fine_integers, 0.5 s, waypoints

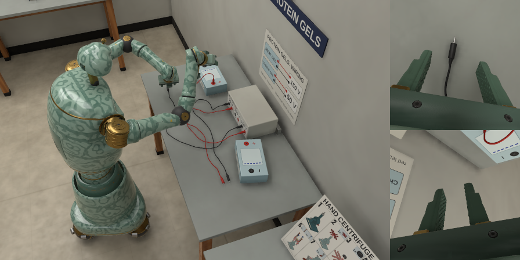R 734 -60 283, 70 21 -68, -56 76 -34, 27. L 563 143 70, 19 49 -85, 93 -37 0, 63. Base. Camera -131 -1267 1495, 34 55 -76, 84 -54 -1
73434,-5988,28298,-8745,21476,-957,2717,56322,14282,7030,-22843,-15437,-6459,6322,0,0,0

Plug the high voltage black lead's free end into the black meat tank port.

73444,-6581,29043,-8728,21491,-966,2717,56421,13798,6350,-22592,-15848,-6259,6322,-2,-6,4
